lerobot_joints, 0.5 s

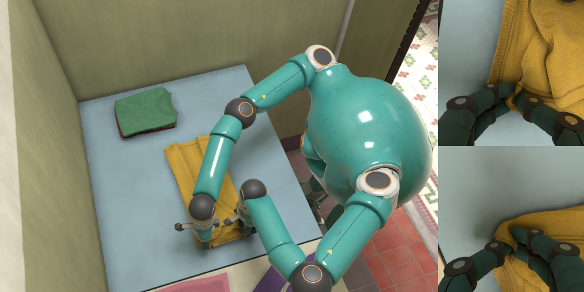R joints 126 5 -100 42 -66 77 -25, 541 150 20, 1 -1 -100, -9 -100 1, 0, tips 0 -5 146, 12 8 147, -12 9 147. L joints 109 66 -85 128 -95 78 13, 412 140 19, 8 0 -100, 28 -96 2, 0, tips 0 10 145, 12 -4 146, -12 -6 147. Torso joints 397. Base. Camera 598 665 1340, -11 -53 -84, -97 23 -2
{"right_j1.pos": 126.3, "right_j2.pos": 4.9, "right_j3.pos": -99.6, "right_j4.pos": 42.4, "right_j5.pos": -65.6, "right_j6.pos": 77.5, "right_j7.pos": -24.5, "right_grip.pos": 0, "right_thumb_x.pos": 0.0, "right_thumb_y.pos": -5.0, "right_thumb_z.pos": 146.1, "right_index_x.pos": 11.5, "right_index_y.pos": 8.0, "right_index_z.pos": 147.3, "right_middle_x.pos": -11.5, "right_middle_y.pos": 8.5, "right_middle_z.pos": 147.3, "left_j1.pos": 109.2, "left_j2.pos": 66.4, "left_j3.pos": -84.7, "left_j4.pos": 127.9, "left_j5.pos": -95.0, "left_j6.pos": 77.5, "left_j7.pos": 12.8, "left_grip.pos": 0, "left_thumb_x.pos": 0.0, "left_thumb_y.pos": 10.4, "left_thumb_z.pos": 145.2, "left_index_x.pos": 11.5, "left_index_y.pos": -3.6, "left_index_z.pos": 146.4, "left_middle_x.pos": -11.5, "left_middle_y.pos": -6.2, "left_middle_z.pos": 146.9, "t1.pos": 396.9, "forward.pos": 0.0, "left.pos": 0.0, "turn_left.pos": 0.0}

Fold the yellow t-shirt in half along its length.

{"right_j1.pos": 127.5, "right_j2.pos": 6.1, "right_j3.pos": -99.0, "right_j4.pos": 43.8, "right_j5.pos": -65.3, "right_j6.pos": 78.2, "right_j7.pos": -24.5, "right_grip.pos": 0, "right_thumb_x.pos": 0.0, "right_thumb_y.pos": 22.9, "right_thumb_z.pos": 128.8, "right_index_x.pos": 11.5, "right_index_y.pos": -14.3, "right_index_z.pos": 135.7, "right_middle_x.pos": -11.5, "right_middle_y.pos": -14.4, "right_middle_z.pos": 135.5, "left_j1.pos": 110.2, "left_j2.pos": 67.8, "left_j3.pos": -83.3, "left_j4.pos": 128.7, "left_j5.pos": -93.3, "left_j6.pos": 77.6, "left_j7.pos": 11.4, "left_grip.pos": 0, "left_thumb_x.pos": 0.0, "left_thumb_y.pos": -16.0, "left_thumb_z.pos": 130.5, "left_index_x.pos": 11.5, "left_index_y.pos": 16.4, "left_index_z.pos": 135.4, "left_middle_x.pos": -11.5, "left_middle_y.pos": 14.3, "left_middle_z.pos": 136.1, "t1.pos": 396.7, "forward.pos": 0.1, "left.pos": 0.0, "turn_left.pos": 0.0}
